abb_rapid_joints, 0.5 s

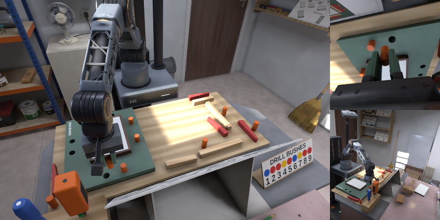R joints 22 40 80 0 61 -22, 559 -199 963, 0 1 -100, 0 -100 -1, 18. Torso joints 505. Base. Camera 932 -168 1420, -72 28 -63, 35 94 1
MoveAbsJ [21.8,39.8,79.8,0.4,60.7,-22.1], vmax, fine, tool0;
g_MoveTo 17.8;
Set_torso [505.0];
Set_base [0.0,0.0,0.0];

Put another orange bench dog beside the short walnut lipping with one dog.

MoveAbsJ [23.6,43.0,78.5,0.1,58.6,-23.8], vmax, fine, tool0;
g_MoveTo 11.9;
